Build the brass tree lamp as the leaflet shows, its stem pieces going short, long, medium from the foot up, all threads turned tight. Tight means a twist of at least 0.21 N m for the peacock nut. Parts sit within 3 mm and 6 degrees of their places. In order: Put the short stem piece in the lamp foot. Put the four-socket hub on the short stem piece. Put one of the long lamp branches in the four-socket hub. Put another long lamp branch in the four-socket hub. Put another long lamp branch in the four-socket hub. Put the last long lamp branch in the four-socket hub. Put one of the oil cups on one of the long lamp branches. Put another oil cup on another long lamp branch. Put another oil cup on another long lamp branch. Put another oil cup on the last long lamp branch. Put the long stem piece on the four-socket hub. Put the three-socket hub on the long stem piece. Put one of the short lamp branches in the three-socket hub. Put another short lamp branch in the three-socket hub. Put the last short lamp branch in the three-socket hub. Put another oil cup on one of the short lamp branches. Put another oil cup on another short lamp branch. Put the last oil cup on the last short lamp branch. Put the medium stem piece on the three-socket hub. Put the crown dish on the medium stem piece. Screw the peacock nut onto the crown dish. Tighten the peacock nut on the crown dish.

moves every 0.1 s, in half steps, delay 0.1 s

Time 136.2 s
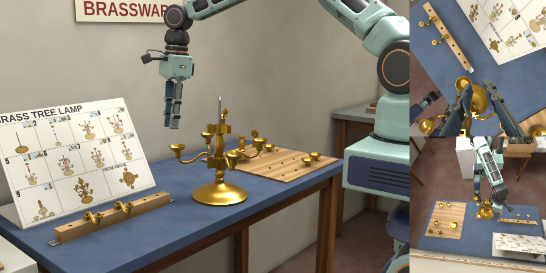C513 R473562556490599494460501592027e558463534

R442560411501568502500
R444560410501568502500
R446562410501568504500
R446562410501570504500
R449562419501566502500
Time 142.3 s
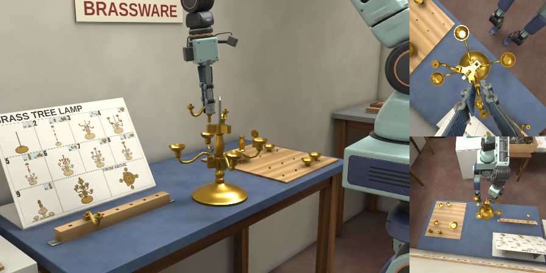C513 R501549551510599502527499404013e556442499

R502502512
R501504510
R501504510
R501504510
R502506508
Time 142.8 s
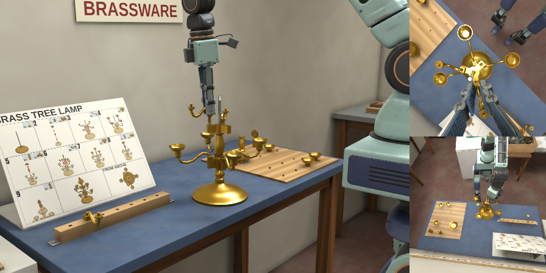C513 R501550554510599503527501404013e556443500

R501508504
R501508502500498500500
R500508500
R500508500
R500510500
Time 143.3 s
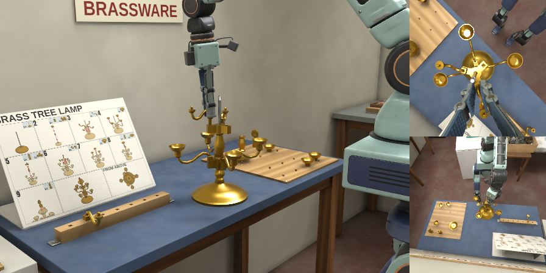C513 R501552555510599503527501404013e555443500

R500510500
R500512500
R500510500
R500510500
R500510500
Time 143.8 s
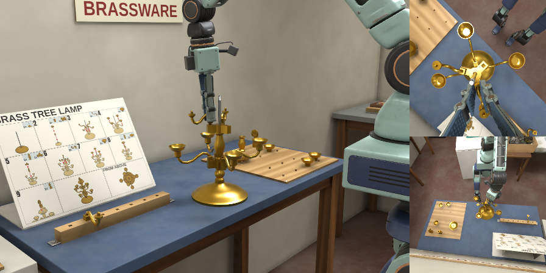C513 R501555555510599503527501404013e554444501

R500508500
hold
hold
R500502500500500500514
hold
hold
